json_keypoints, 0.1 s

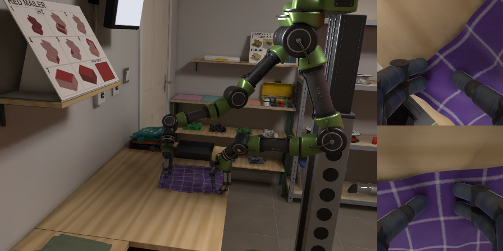R 597 56 17, 0 0 -100, 11 -99 0, 27, tips 0 -23 145, 12 22 147, -12 22 147. L 345 166 21, 16 14 -98, 72 -69 2, 25, tips 0 21 144, 12 -22 146, -12 -22 145. Base. Camera 248 1551 678, 16 -95 -27, -98 -18 4
{"right": {"points": [596.5, 55.4, 137.2, 593.9, 79.1, 17.2, 599.4, 31.9, 17.2], "thumb": [0.0, -22.5, 145.3], "index": [11.5, 22.1, 146.6], "middle": [-11.5, 22.0, 146.6]}, "left": {"points": [325.3, 149.7, 138.7, 361.1, 150.4, 22.0, 328.3, 181.8, 20.9], "thumb": [0.0, 20.8, 143.6], "index": [11.5, -21.9, 145.6], "middle": [-11.5, -21.5, 145.4]}, "base": [0.0, 0.0, 0.000]}

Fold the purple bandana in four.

{"right": {"points": [595.7, 54.6, 134.3, 592.7, 79.4, 14.4, 598.4, 30.5, 14.3], "thumb": [0.0, -23.2, 146.2], "index": [11.5, 23.1, 146.6], "middle": [-11.5, 22.7, 147.3]}, "left": {"points": [329.1, 147.8, 160.8, 353.2, 154.2, 43.0, 339.4, 168.8, 42.7], "thumb": [0.0, 3.8, 137.6], "index": [11.5, -8.3, 141.5], "middle": [-11.5, -6.5, 141.4]}}
